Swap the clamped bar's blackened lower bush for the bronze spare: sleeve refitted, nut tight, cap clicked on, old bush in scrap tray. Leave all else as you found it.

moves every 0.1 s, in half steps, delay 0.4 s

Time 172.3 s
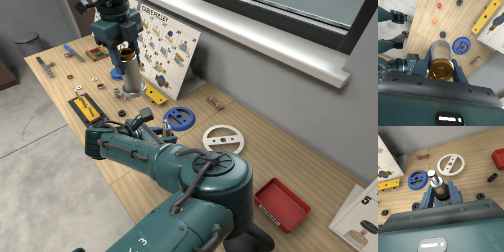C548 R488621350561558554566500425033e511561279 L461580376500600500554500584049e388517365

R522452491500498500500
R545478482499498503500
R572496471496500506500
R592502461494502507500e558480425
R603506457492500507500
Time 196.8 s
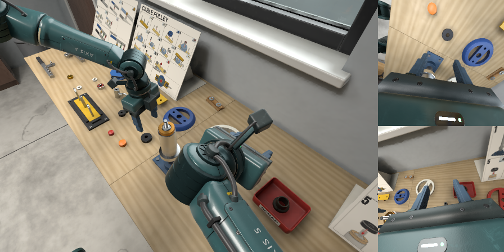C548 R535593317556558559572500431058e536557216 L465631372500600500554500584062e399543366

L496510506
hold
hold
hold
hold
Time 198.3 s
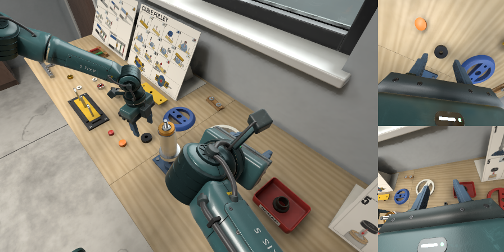C548 R535593317556558559572500431058e536557216 L459646380500600500554500584062e396552366

L502540499
L500536500
L500530500
L500524500
L500514500
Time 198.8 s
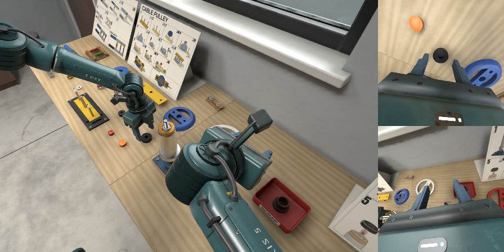C548 R535593317556558559572500431058e536557216 L459655380500600500554500584058e398558364

hold
hold
L500500500500500500472
hold
hold
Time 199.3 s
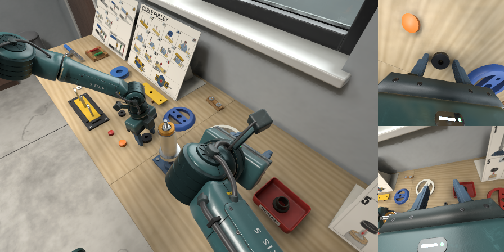C548 R535593317556558559572500431058e536557216 L459661380500600500554500584058e400563362

hold
hold
hold
hold
hold
L500488500
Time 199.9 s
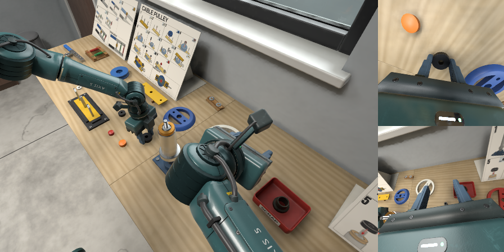C548 R535593317556558559572500431058e536557216 L459661380500600500554500584040e400563362

L500474500
L502458499
L503450497
L508438493e498452512
L510428487
L518414480500498500500
L522406474
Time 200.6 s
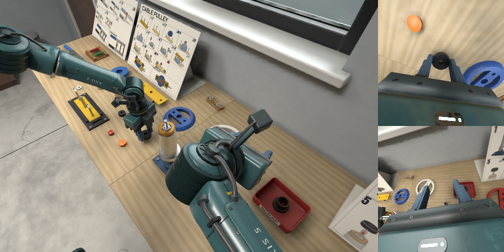C548 R535593317556558559572500431058e536557216 L459655380500600500554500584040e399560364

L527398470498498501500
L527398470499498503500
L529398469501496502500
L529402465
L534404461500498500500
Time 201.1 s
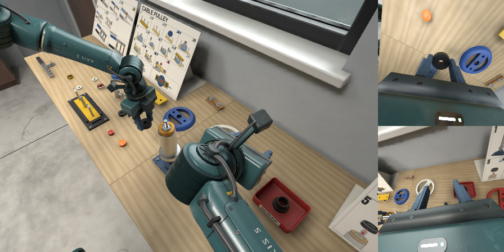C548 R535593317556558559572500431058e536557216 L463634375501600500553499585040e397545366

L538410455
L545426445500498500500
L551446439
L553470438498498501500
L547488445
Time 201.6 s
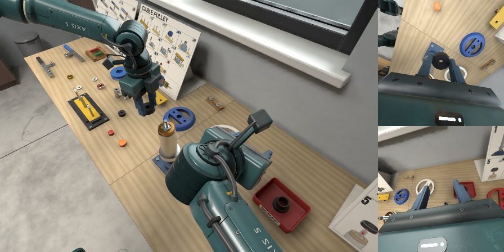C548 R535593317556558559572500431058e536557216 L470610367500600500551500586040e400531364

L530510462499498498500
L516520481
L504520494
L502514499
L500508500
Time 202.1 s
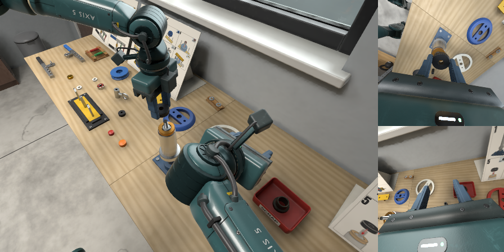C548 R535593317556558559572500431058e536557216 L483598352499600500550500587040e410526358

hold
hold
hold
hold
L498502501
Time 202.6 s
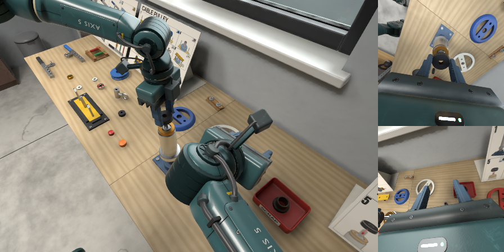C548 R535593317556558559572500431058e536557216 L485602350500600500549500587040e413528357

L498504501
L498508501
L500508500
L500510500
L500510500
L500512500
L500512500
L500512500
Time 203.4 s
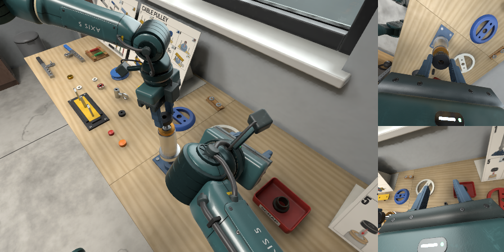C548 R535593317556558559572500431058e536557216 L485604350500600500550500587040e413529357

L500510500
L500510500
L500510500
L498510501
L498512501
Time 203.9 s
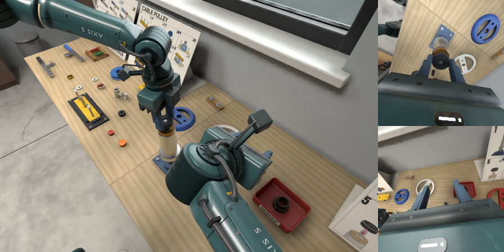C548 R535593317556558559572500431058e536557216 L485607350500600500549500587040e413530357

L500500500
hold
hold
hold
hold
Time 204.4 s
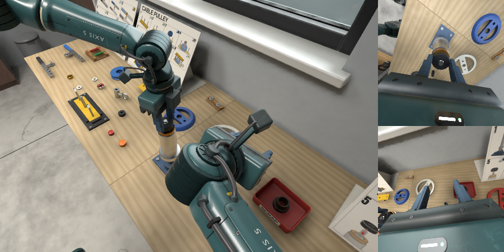C548 R535592316556558559572500431058e536557216 L485608350500600500549500587040e414531357

hold
L498500501500546500500
L498500501500592500500
L498500501500614500500
L498500501500616500500
L498500501500616500500
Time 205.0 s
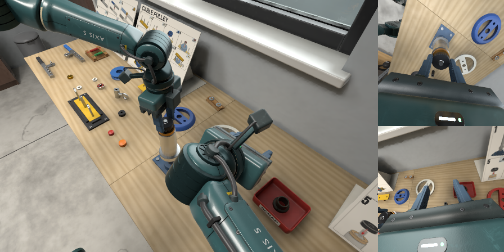C548 R535593317556558559572500431058e536557216 L485608350500600500552500586040e414531357

L498500501500616500500
L498500501500616500500
L497500499500616500500
L497500499498616501500
L497500499498616501500
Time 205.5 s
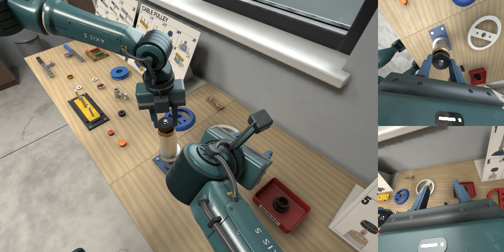C548 R535593317556558559572500431058e536557216 L485608350500600500599500511040e413534358

L497500499498616501500
L497500499498616501500
L497500499498616501500
L497500499498616501500
L497500499498616501500e500500500
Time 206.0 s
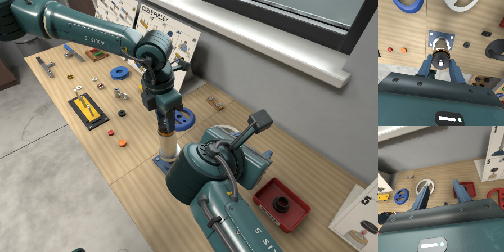C548 R535593317556558559572500431058e536557216 L485608350500600500551500414040e412537358

L497500499499616503500
L497500499499616503500
L498500501498616501500
L498500501499616503500
L498500501499614503500
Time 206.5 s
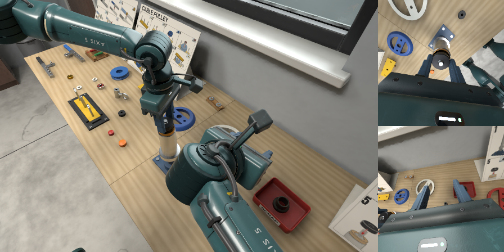C548 R535593317556558559572500431058e536557216 L485608350501600500460501408040e412539359

L498500501499616503500
L498500501501616502500
L498500501501616502500
L498500501501616502500
L498500501501616502500
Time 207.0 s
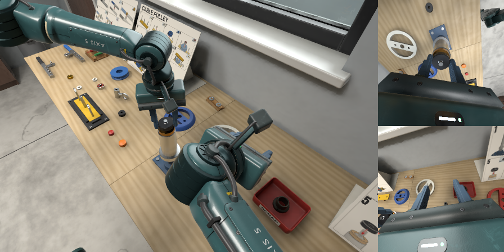C548 R535593317556558559572500431058e536557216 L485608350501600500400501498040e411541359

L498500501501610502511
L498500501501574502500
L500498500500534500500
L502498499500510500500
L500500500
